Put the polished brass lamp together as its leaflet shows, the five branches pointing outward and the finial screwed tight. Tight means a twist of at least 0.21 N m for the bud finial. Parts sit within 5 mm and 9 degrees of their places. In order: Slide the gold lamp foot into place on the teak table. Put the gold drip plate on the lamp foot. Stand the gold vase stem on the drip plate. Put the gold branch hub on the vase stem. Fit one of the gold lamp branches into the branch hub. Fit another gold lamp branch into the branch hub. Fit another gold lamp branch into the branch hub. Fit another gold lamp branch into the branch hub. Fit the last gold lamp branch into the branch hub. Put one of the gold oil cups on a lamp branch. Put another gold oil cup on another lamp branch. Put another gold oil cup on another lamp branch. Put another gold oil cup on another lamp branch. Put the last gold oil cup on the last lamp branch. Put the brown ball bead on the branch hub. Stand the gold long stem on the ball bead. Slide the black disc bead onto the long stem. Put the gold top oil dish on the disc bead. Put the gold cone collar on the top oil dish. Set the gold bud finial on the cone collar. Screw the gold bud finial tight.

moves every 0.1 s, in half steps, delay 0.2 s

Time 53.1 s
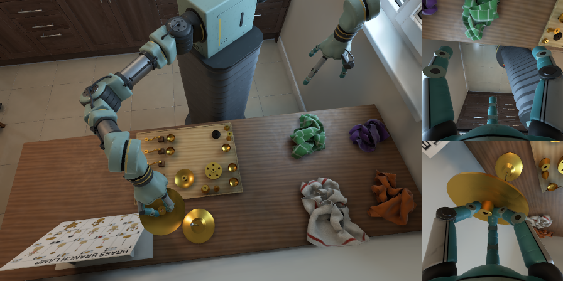C566 R465666260521588457587503549013t500469646i505503646m494504646e415636341 L602656388500600500425500434142t500582647i571459647m429459647e631608452

R511502416488532492500
R509502430490526493500
R509500449491520495500
R505498467494512497500
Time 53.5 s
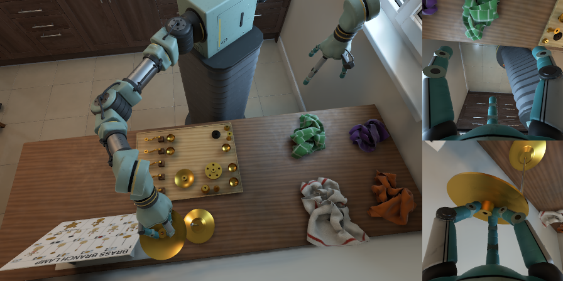C566 R467667245517585449595500532013t500469646i505503646m494504646e424637335 L602656388500600500425500434142t500582647i571459647m429459647e631608452

hold
R500494497497504500500
hold
hold
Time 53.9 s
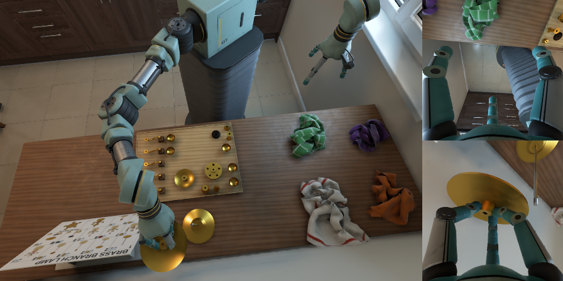C566 R467668240515583447596499527013t500469646i505503646m494504646e428637333 L602656388500600500425500434142t500582647i571459647m429459647e631608452

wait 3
R500492506
hold
R499490507
hold
hold
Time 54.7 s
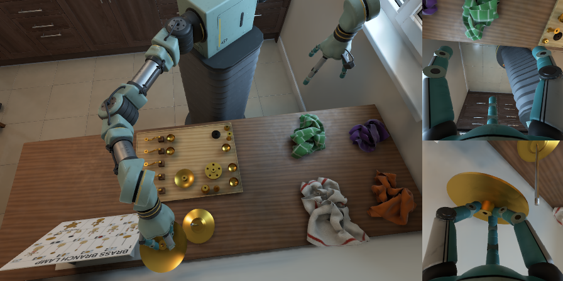C566 R467668240515583446597500526013t500469646i505503646m494504646e428637333 L602656388500600500425500434142t500582647i571459647m429459647e631608452

hold
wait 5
R511496512
R522498520
R540500533
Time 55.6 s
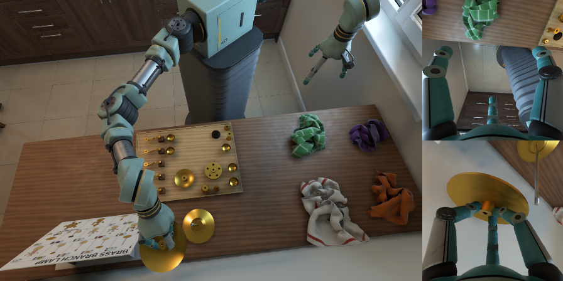C566 R467668240515583446597500526013t500469646i505503646m494504646e427637333 L602656388500600500425500434142t500582647i571459647m429459647e631608452

R552502541501500501500
R562504551
R566506552
R566506552501498501500
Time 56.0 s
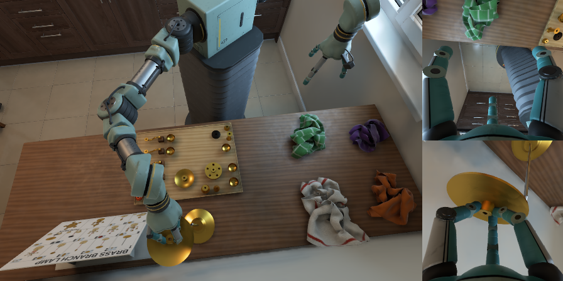C566 R474669245514583447597500526013t500469646i505503646m494504646e427638334 L602656388500600500425500434142t500582647i571459647m429459647e631608452

R559506548
R546508539501500501500
R530512527
R515516516501500501500
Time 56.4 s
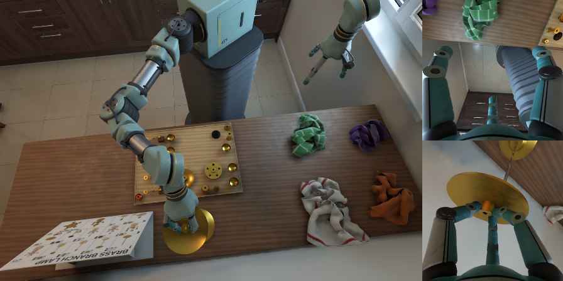C566 R484671253514584447596500527013t500469646i505503646m494504646e428639333 L603656388500600500425500434142t500582647i571459647m429459647e631608452

R506518508
R500518506
R500518506
R500518506
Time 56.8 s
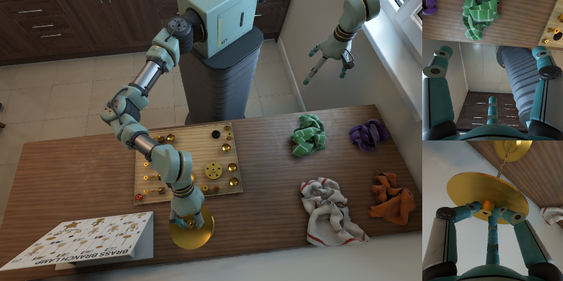C566 R486675254514584448596500526013t500469646i505503646m494504646e428640333 L602656388500600500425500434142t500582647i571459647m429459647e631608452

R500518506
R499518504
R499516504
hold
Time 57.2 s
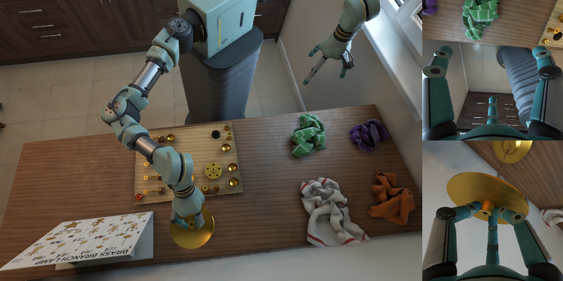C566 R486679254514584448596500527013t500469646i505503646m494504646e428642333 L602656388500600500425500434142t500582647i571459647m429459647e631608452

hold
hold
hold
R500508506
R500524506
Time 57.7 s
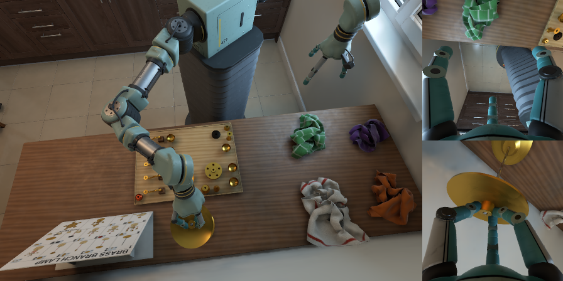C566 R486680254514584448596500527013t500469646i505503646m494504646e428642333 L602656388500600500425500434142t500582647i571459647m429459647e631608452

R500546506
R499564504
R499586504
R499600504e504530501
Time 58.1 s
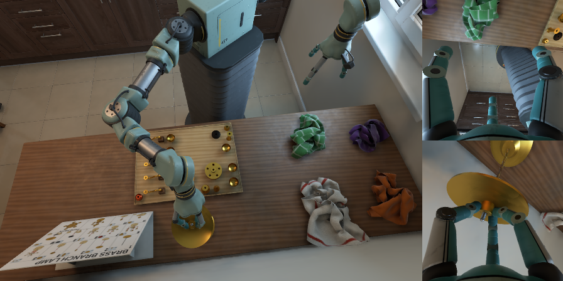C566 R486687254514584448596500527013t500469646i505503646m494504646e427645334 L602656388500600500425500434142t500582647i571459647m429459647e631608452

R500610506
R500612506
R500614506
R499612504
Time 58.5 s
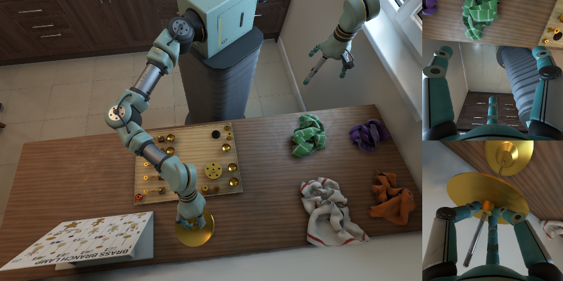C566 R486705254514584448596501527013t500469646i505503646m494504646e427650334 L602656388500600500425500434142t500582647i571459647m429459647e631609452

R499614504
R499610504
R500600506
R499586504
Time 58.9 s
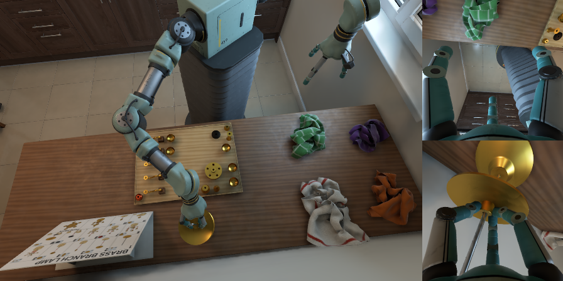C566 R486725254514584448596500527013t500469646i505503646m494504646e430658334 L602656388500600500425500434142t500582647i571459647m429459647e631609452

R499564504
R499546504
R499530504
R500520506
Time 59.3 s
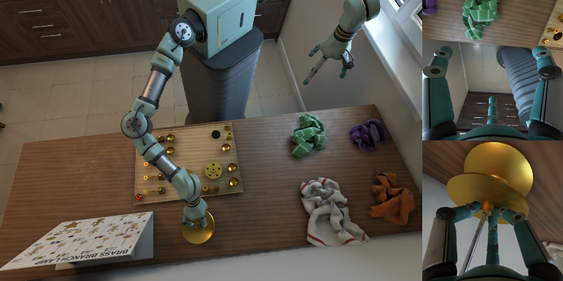C566 R486738254514584448596500527013t500469646i505503646m494504646e433664335 L602656388500600500425500434142t500582647i571459647m429459647e631609452

hold
hold
hold
hold
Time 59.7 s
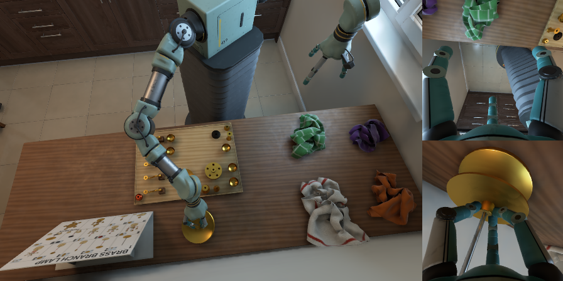C566 R486741254514584448596500527013t500469646i505503646m494504646e434666335 L602656388500600500425500434142t500582647i571459647m429459647e631609452

R500496503t500488501i504502501m497501501
hold
Rt500488500
Rt500490499
R499500504t500497500
hold
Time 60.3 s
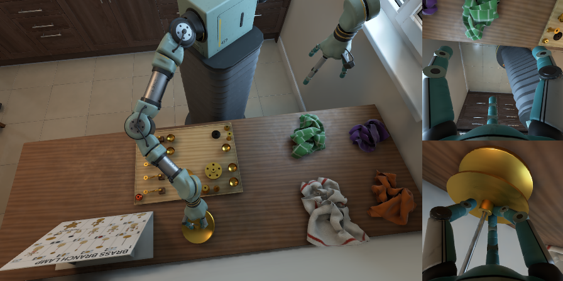C566 R486741254514584448596501527026t500456647i508505647m492505647e435666335 L602656388500600500425500434142t500582647i571459647m429459647e631609452

Rt500502500
hold
Ri501500500
Ri502500500
hold
Ri503500500
Ri503500501
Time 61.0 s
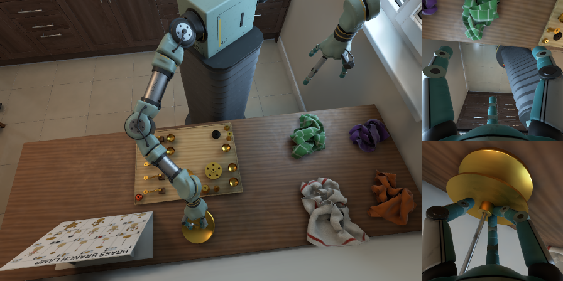C566 R486741254514584448596501527027t500455646i509505646m491505647e435666335 L602656388500600500425500434142t500582647i571459647m429459647e631609452

hold
R502492507i503501502
R503484511i502501503
R502470521
R499454534i500500501
R490446553i498499499
R481446577i498499498
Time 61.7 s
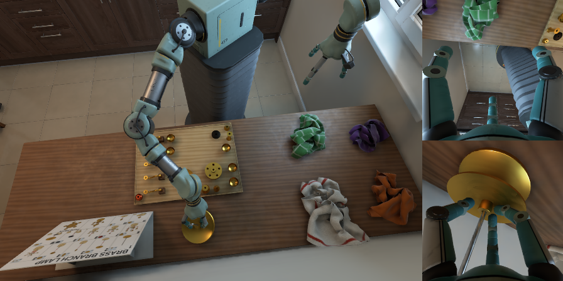C566 R486739255514584448596501526029t500455646i511506649m491505647e432664335 L602656388500600500425500434142t500582647i571459647m429459647e631609452

R478452602503500494500
R483456617508498488500
R493460615516496479500
R508462599523496469500
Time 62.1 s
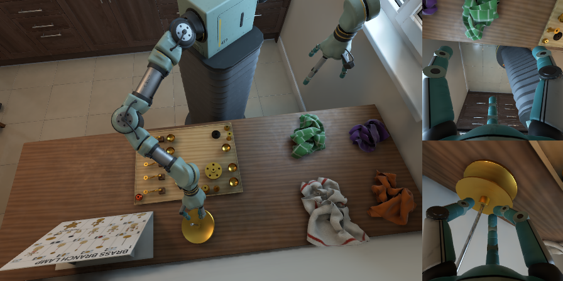C566 R484731268515584448596499526027t500455646i509504647m491505647e420656340 L602656388500600500425500434142t500582647i571459647m429459647e631609452

R518470576527496465500
R526480558527494465500
R525496544524494468500
R520516534519496474500
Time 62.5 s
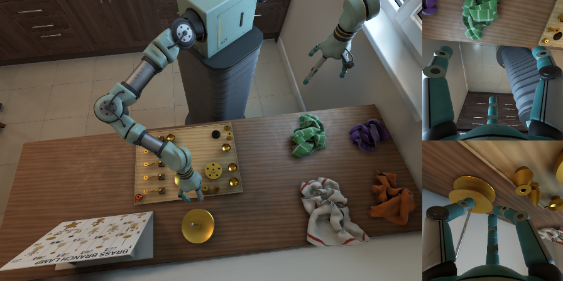C566 R485726283529586458594481527027t500455646i509505647m491505647e412649344 L602656388500600500425500434142t500582647i571459647m429459647e631609452

R514528523515498481500
R508532515
R505524510505498494500
R502514507
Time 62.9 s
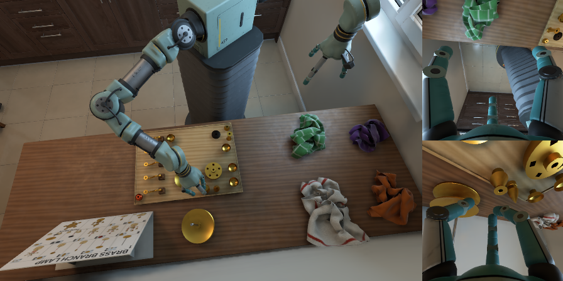C566 R488729288542585468590466526027t500455646i509505647m491505647e411650345 L602656388500600500425500434142t500582647i571459647m429459647e631609452

hold
hold
hold
hold
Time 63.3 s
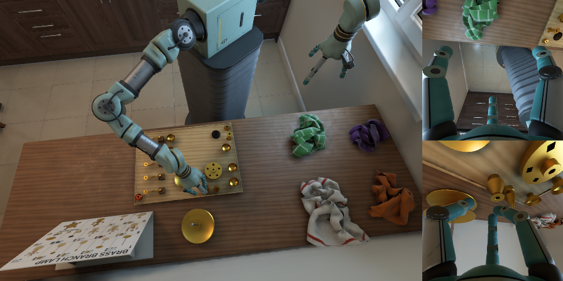C566 R489732289544585470589464526027t500455646i509505647m491505647e412651345 L602656388500600500425500434142t500582647i571459647m429459647e631609452

hold
hold
R500498500
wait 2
R500496503
hold
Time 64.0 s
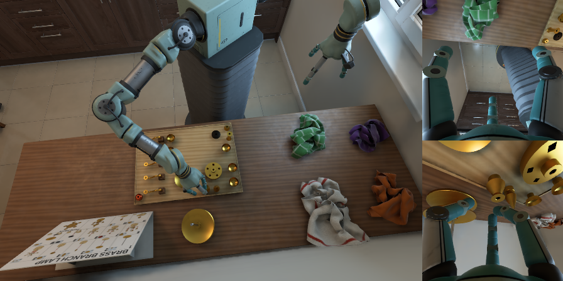C566 R489732289544585470589464526027t500455646i509505647m491505647e412651345 L602656388500600500425500434142t500582647i571459647m429459647e631609452

hold
Rt500513501i506504500m494504500
Rt500510503
Rt500510502i506504499m494504499
Rt500513500i506504499m494503499
Rt500515498i507504499m494503499
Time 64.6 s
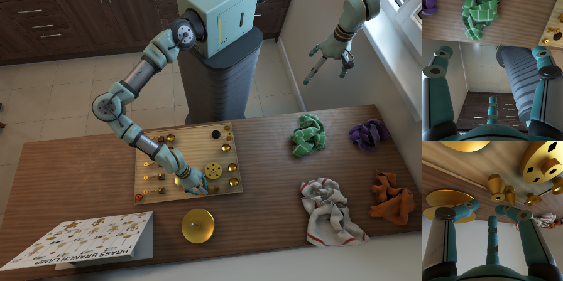C566 R489732289543585470589464526028t500466649i514508646m486508647e412651345 L602656388500600500425500434142t500582647i571459647m429459647e631609452

Rt500515498i508505500m492504500
Ri509505501m491505501
Ri510506501m490506501
Ri510506501m490506501
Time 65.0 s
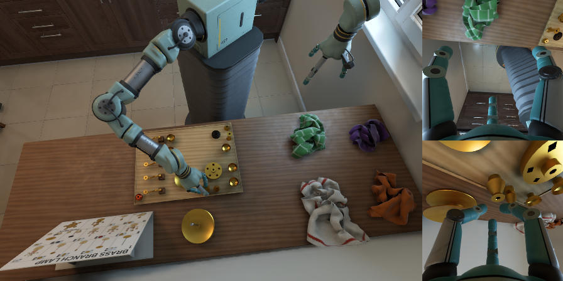C566 R489732289543585470589464526029t500483647i522513646m478513646e412651345 L602656388500600500425500434142t500582647i571459647m429459647e631609452

Ri510506501m490506501
Ri510506500m490506500
Ri508504500m492505500
hold
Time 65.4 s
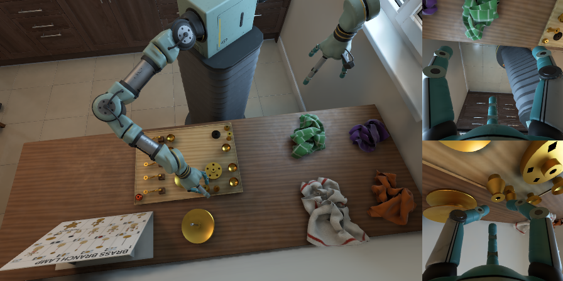C566 R489732289543585470589464526047t500484647i534520647m466519647e412651345 L602656388500600500425500434142t500582647i571459647m429459647e631609452

hold
R499506504e507502495
R499518504499502499500e507504495
R499528504
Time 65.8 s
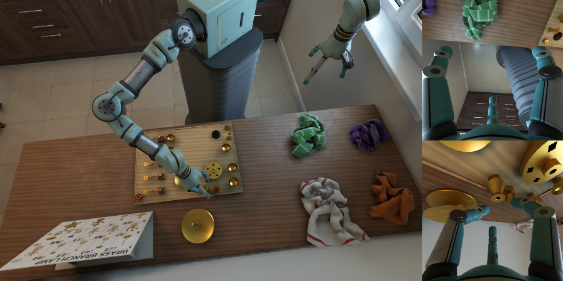C566 R489732289543585470589464526054t500484647i539522647m461522647e412651345 L602656388500600500425500434142t500582647i571459647m429459647e631609452

R500534503
R502530507
R505524510
R506514511
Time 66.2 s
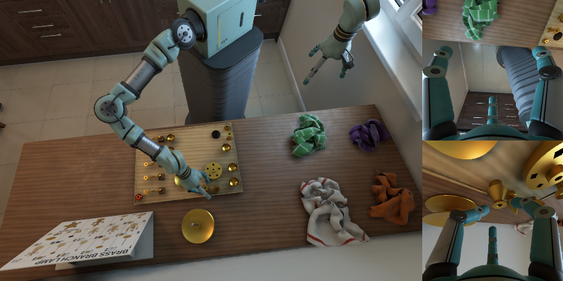C566 R489737289544585469589463526054t500484647i539522647m461522647e413653344 L602656388500600500425500434142t500582647i571459647m429459647e631609452

R508506512
hold
R503498508
hold
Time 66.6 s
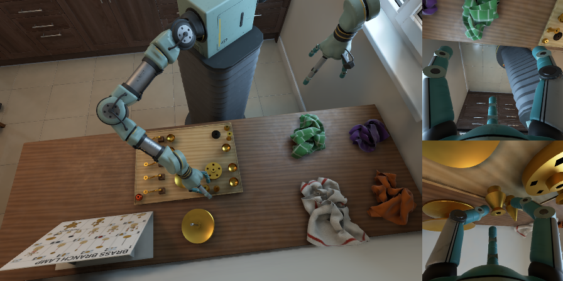C566 R490739290544585469589463526054t500484647i539522647m461522647e414654344 L602656388500600500425500434142t500582647i571459647m429459647e631609452

hold
hold
Rt500508500i490495500
Ri492496502
Ri492495501
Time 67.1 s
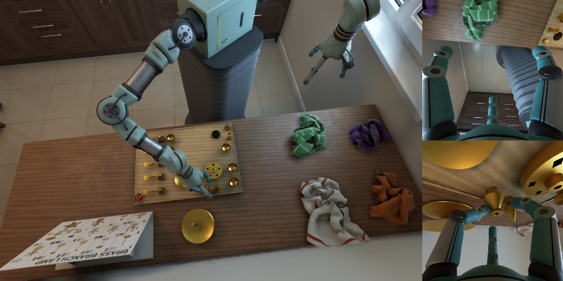C566 R490740290544585469589463526052t500486647i537521647m461522647e414654344 L602656388500600500425500434142t500582647i571459647m429459647e631609452

Rt500505499i491495501
Rt500505498i490494499
Rt500505498i490494499
Rt500503498i490494498
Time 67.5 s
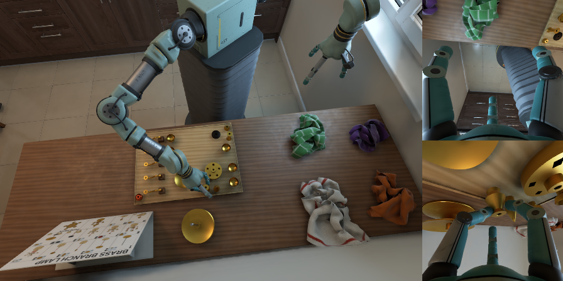C566 R490740290544585469589463526038t500493647i526515648m461522647e414654344 L602656388500600500425500434142t500582647i571459647m429459647e631609452

Rt500502499i488493497
Rt500501499
Rt500501498
hold
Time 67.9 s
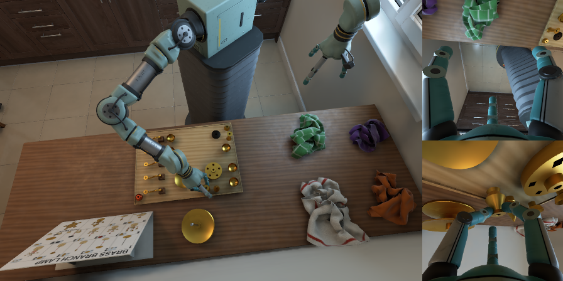C566 R490739291544585469589463526036t500492647i522514648m461522647e414654344 L602656388500600500425500434142t500582647i571459647m429459647e631609452

hold
Rt500504499
hold
R499492501
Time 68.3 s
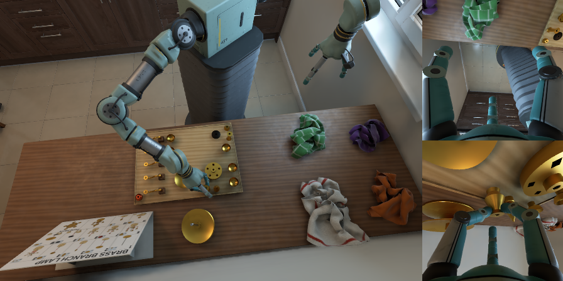C566 R490739291544585470589463526036t500490646i521513648m461522647e414654344 L602656388500600500425500434142t500582647i571459647m429459647e631609452

R500482503
R500468503
R501452501
R502446504t500501500i495497498
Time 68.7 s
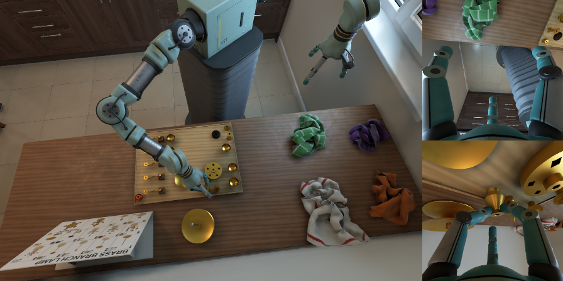C566 R490738290544585469589463526032t500492646i517510647m461522647e413653344 L602656388500600500425500434142t500582647i571459647m429459647e631609452

R502444504t500499501
R500454506t500498501
hold
hold
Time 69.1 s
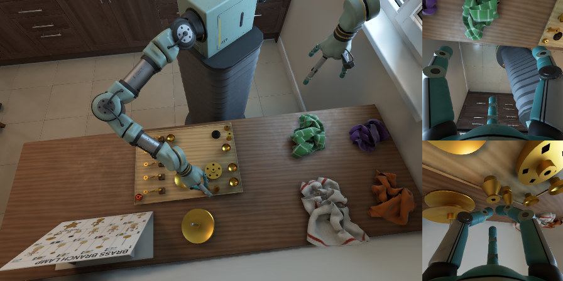C566 R490730291544585469589463526028t500493647i512507645m461522647e411649345 L602656388500600500425500434142t500582647i571459647m429459647e631609452

hold
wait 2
Rt500493500i508505501
hold
Ri509505501
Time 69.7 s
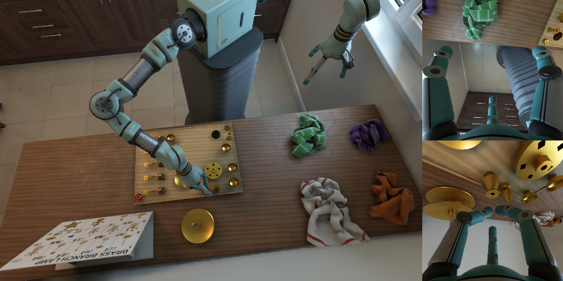C566 R490728291544585469589463526029t500492647i512507645m461522647e411648345 L602656388500600500425500434142t500582647i571459647m429459647e631609452

Ri509505501
Ri510505501
Ri510506501
R500496503i510506501
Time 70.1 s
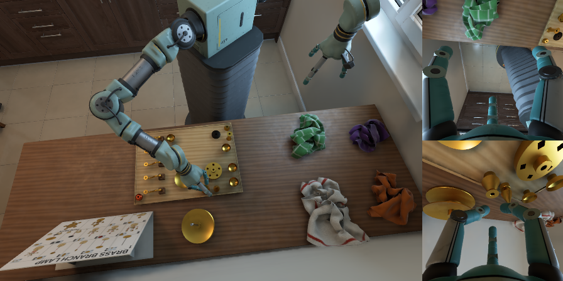C566 R490728291544585469589463526042t500485647i524514646m461522647e411648345 L602656388500600500425500434142t500582647i571459647m429459647e631609452

Ri510506500
Ri508505500
hold
hold
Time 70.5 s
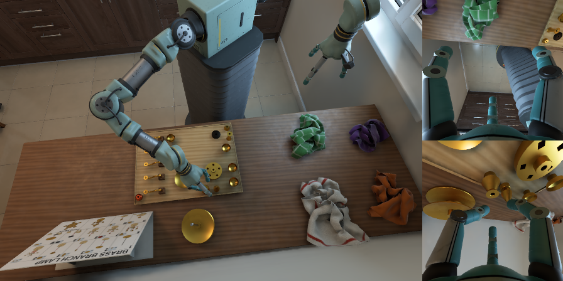C566 R490728291544585469589463526051t500485647i536521647m461522647e411648345 L602656388500600500425500434142t500582647i571459647m429459647e631609452

hold
R497504497
R495512490
R494524489
R495532493
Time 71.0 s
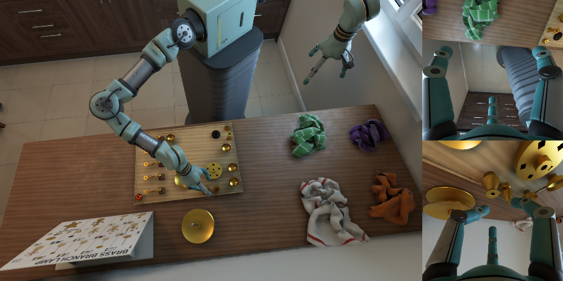C566 R489729290544585469589463526054t500485647i539523647m461522647e411649345 L602656388500600500425500434142t500582647i571459647m429459647e631609452

R497538497
R499538501
R502534504
R503526508
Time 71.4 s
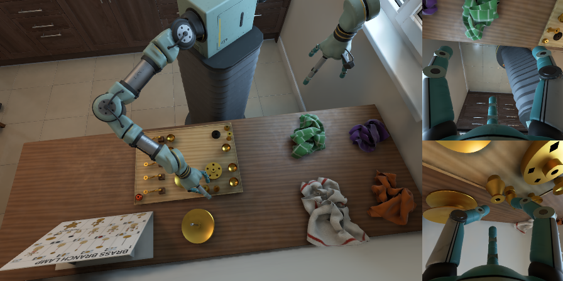C566 R489734288544585469589463526054t500485647i539523647m461522647e413652344 L602656388500600500425500434142t500582647i571459647m429459647e631609452

R506516511
R506506514
hold
hold
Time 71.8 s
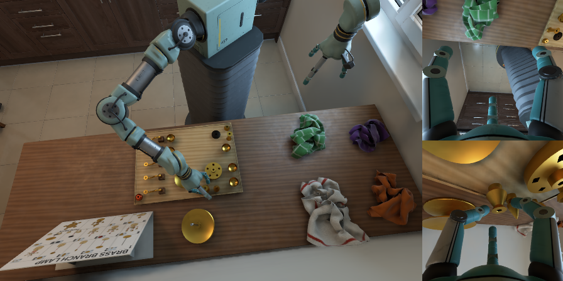C566 R489739289544585469589463526054t500485647i539523647m461522647e414654344 L602656388500600500425500434142t500582647i571459647m429459647e631609452

hold
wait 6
Rt500507500i490494500
Ri491495501
Ri491495501
